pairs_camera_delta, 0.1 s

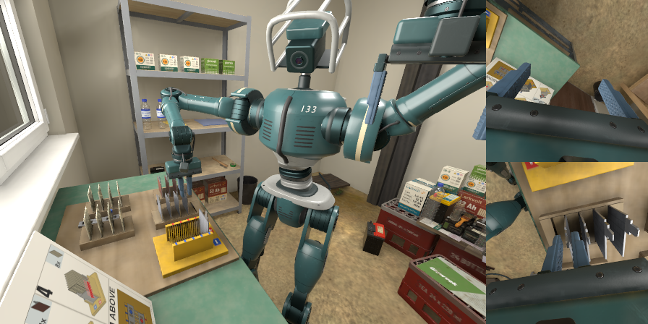R -205 108 776, -2 93 37, -86 17 -47, 15. L 243 -55 295, -5 93 36, 80 25 -54, 110. Base. Camera 1350, 5 -93 -36

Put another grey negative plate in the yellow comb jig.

R: position x=+0 y=+2 z=+0 | L: position x=+0 y=+0 z=+0 | base forward=+0 left=+0 turn_left=+0.0
